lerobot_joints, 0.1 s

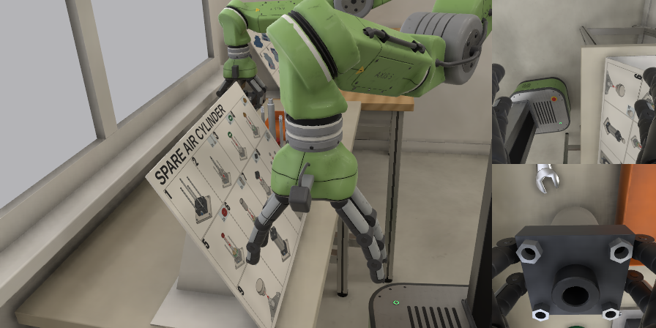R joints 2 17 39 35 144 110 -30, 595 -214 881, 0 0 -100, -99 13 0, 58, tips 19 -37 141, 18 38 140, -18 39 141, -18 -37 140. L joints 55 14 43 52 126 141 -120, 371 610 982, 0 0 -100, 98 -18 0, 126, tips 18 74 147, 18 -74 147, -18 -74 147, -18 74 147. Torso joints 807. Base. Camera 358 1086 1339, 17 -88 -44, -99 -15 -8
{"right_j1.pos": 1.9, "right_j2.pos": 16.8, "right_j3.pos": 38.7, "right_j4.pos": 35.0, "right_j5.pos": 144.3, "right_j6.pos": 109.9, "right_j7.pos": -29.7, "right_grip.pos": 46, "right_thumb_x.pos": 18.6, "right_thumb_y.pos": -36.5, "right_thumb_z.pos": 140.7, "right_index_x.pos": 18.4, "right_index_y.pos": 37.8, "right_index_z.pos": 140.2, "right_middle_x.pos": -18.4, "right_middle_y.pos": 38.6, "right_middle_z.pos": 141.4, "right_ring_x.pos": -18.4, "right_ring_y.pos": -37.2, "right_ring_z.pos": 139.9, "left_j1.pos": 55.0, "left_j2.pos": 14.4, "left_j3.pos": 42.6, "left_j4.pos": 52.2, "left_j5.pos": 125.9, "left_j6.pos": 140.6, "left_j7.pos": -119.5, "left_grip.pos": 100, "left_thumb_x.pos": 18.4, "left_thumb_y.pos": 74.0, "left_thumb_z.pos": 146.6, "left_index_x.pos": 18.4, "left_index_y.pos": -74.1, "left_index_z.pos": 146.5, "left_middle_x.pos": -18.4, "left_middle_y.pos": -74.1, "left_middle_z.pos": 146.5, "left_ring_x.pos": -18.4, "left_ring_y.pos": 74.1, "left_ring_z.pos": 146.5, "t1.pos": 806.9, "forward.pos": 0.0, "left.pos": 0.0, "turn_left.pos": 0.0}

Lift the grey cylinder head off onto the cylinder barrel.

{"right_j1.pos": 1.8, "right_j2.pos": 16.3, "right_j3.pos": 39.1, "right_j4.pos": 35.3, "right_j5.pos": 144.2, "right_j6.pos": 110.2, "right_j7.pos": -29.8, "right_grip.pos": 50, "right_thumb_x.pos": 18.6, "right_thumb_y.pos": -39.7, "right_thumb_z.pos": 145.8, "right_index_x.pos": 18.4, "right_index_y.pos": 40.8, "right_index_z.pos": 145.8, "right_middle_x.pos": -18.4, "right_middle_y.pos": 41.0, "right_middle_z.pos": 146.4, "right_ring_x.pos": -18.4, "right_ring_y.pos": -40.2, "right_ring_z.pos": 145.4, "left_j1.pos": 55.2, "left_j2.pos": 14.4, "left_j3.pos": 42.7, "left_j4.pos": 52.2, "left_j5.pos": 125.9, "left_j6.pos": 140.7, "left_j7.pos": -119.7, "left_grip.pos": 100, "left_thumb_x.pos": 18.4, "left_thumb_y.pos": 74.0, "left_thumb_z.pos": 146.6, "left_index_x.pos": 18.4, "left_index_y.pos": -74.1, "left_index_z.pos": 146.5, "left_middle_x.pos": -18.4, "left_middle_y.pos": -74.1, "left_middle_z.pos": 146.5, "left_ring_x.pos": -18.4, "left_ring_y.pos": 74.1, "left_ring_z.pos": 146.5, "t1.pos": 806.9, "forward.pos": 0.1, "left.pos": 0.0, "turn_left.pos": 0.0}
